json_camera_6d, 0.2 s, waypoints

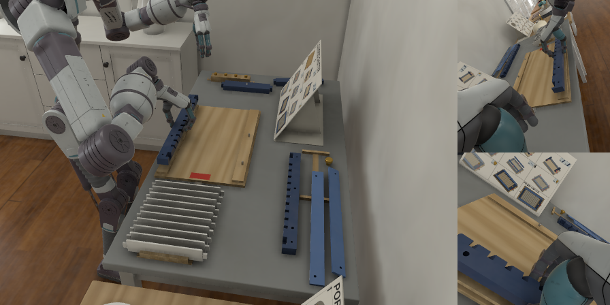R -189 -110 1612, 0 81 59, 99 10 -14, 33, tips 21 30 153, 30 84 154, 6 84 154. L -122 -462 1896, -1 81 59, -31 -56 77, 55, tips 22 -20 153, 30 -95 155, 6 -96 154. Base. Camera 1736, 0 -81 -59
{"right": {"position": [-0.189, -0.110, 1.612], "rotation": [0.169, -0.584, 0.794, 0.986, 0.100, -0.137], "gripper": 0.033, "thumb": [0.021, 0.030, 0.153], "index": [0.030, 0.084, 0.154], "middle": [0.006, 0.084, 0.154]}, "left": {"position": [-0.122, -0.462, 1.896], "rotation": [-0.950, 0.178, -0.258, -0.313, -0.557, 0.769], "gripper": 0.055, "thumb": [0.022, -0.020, 0.153], "index": [0.030, -0.095, 0.155], "middle": [0.006, -0.096, 0.154]}, "base": [0.000, 0.000, 0.000]}

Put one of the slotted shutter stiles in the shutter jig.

{"right": {"position": [-0.188, -0.106, 1.612], "rotation": [0.169, -0.585, 0.793, 0.986, 0.100, -0.136], "gripper": 0.019, "thumb": [0.025, 0.069, 0.139], "index": [0.029, 0.058, 0.146], "middle": [0.006, 0.071, 0.150]}, "left": {"position": [-0.122, -0.462, 1.896], "rotation": [-0.950, 0.178, -0.258, -0.313, -0.557, 0.769], "gripper": 0.055, "thumb": [0.022, -0.020, 0.153], "index": [0.030, -0.095, 0.155], "middle": [0.006, -0.096, 0.154]}, "base": [0.000, 0.000, 0.000]}
